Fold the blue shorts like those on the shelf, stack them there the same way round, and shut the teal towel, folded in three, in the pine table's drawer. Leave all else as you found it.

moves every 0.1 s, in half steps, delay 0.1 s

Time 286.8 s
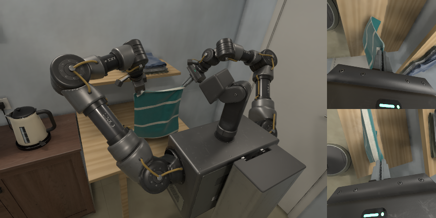C533 R538605482448584518459457580003e634562472 L477605450502587549459456580003e441553366

R505406489505500504500e506446447 L506408487506500502500e536458465
R506414487505500504500e503456457 L507414485505498504500
R506426487506500502500e505460458 L506426487505498504500
R508436488506502502500e508462454 L506436487505500504500
R509452486508500502500e510470461 L507452485505500504500
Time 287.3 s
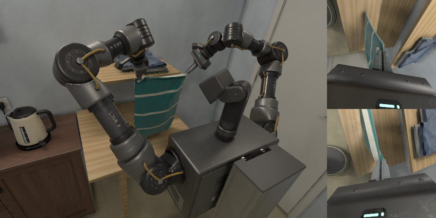C533 R540586479446582522460453578003e635551460 L479586447500585552460452578003e449545359

R508466481e513482473 L508466481506500502500
R510480476 L512480476
R515490471498500499500 L513490471500500500500
R521494458496500499500 L519494460496500499500
R525496447496500499500 L525496447494500498500
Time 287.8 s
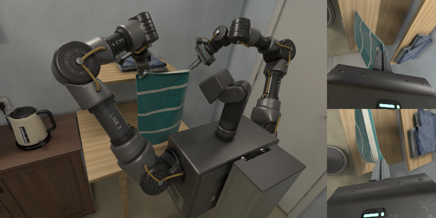C533 R543581473446581523460452578003e639548455 L482581441500584554460451577003e451543354

R530496436496500499500 L530496436494500498500
R532494430494500498500 L534496431494500498500
R533496435 L531498432494500498500
R529498440495500496500 L530500438495500496500
R527504448493500496500 L527504448493500496500
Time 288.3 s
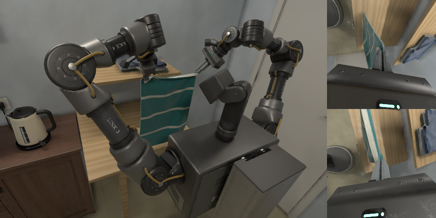C533 R551580458447582520459454579003e645548452 L490580426501586550459454579003e451542346

R521508452491500495500 L523508453491500495500e501498477
R519518458491500495500 L519518458490500497500
R518528462491500495500 L518528462490500497500
R517536465491500495500 L516534467491500495500
R513536471491500495500 L513538473491500495500
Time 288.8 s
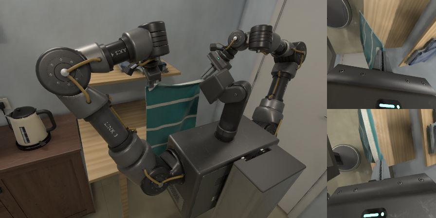C533 R556585448450586515458461582003e648549452 L495585416504589545457461582003e449543343

R510532480492500498500 L508532480493502496500
R507524485494500498500 L507526485494502498500
R505514491 L505514491496500499500
hold
hold
